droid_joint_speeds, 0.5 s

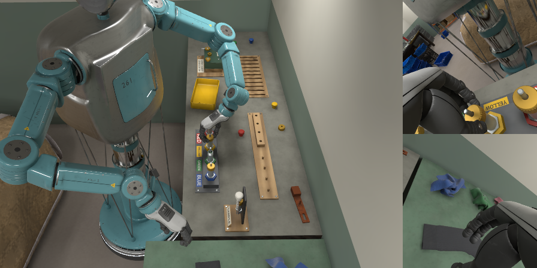R joints 87 67 -106 103 51 -44 55, 509 -360 202, 0 0 -100, 100 0 0, 42, tips 15 18 124, 24 75 126, 7 76 125. L joints 60 39 -87 89 103 -66 -88, 354 135 92, 0 -1 -100, 60 80 0, 20, tips 17 -29 124, 24 -64 126, 5 -63 125. Torso joints 419. Base. Camera 843 -773 1139, -36 61 -71, 87 50 -1

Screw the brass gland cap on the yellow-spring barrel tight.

[0.00, 0.00, 0.00, 0.01, 0.00, 0.00, 0.00, 0.56, 0.000, 0.000, 0.000, 0.000, 0.000, 0.000, 0.000, 0.000, 0.000, 0.24, -0.60, -0.32, -0.40, -0.21, -0.89, -1.43, 0.95, -0.002, 0.000, 0.000, 0.000, 0.000, 0.000, 0.000, 0.000, 0.000, -0.001, 0.000, 0.000, 0.000]
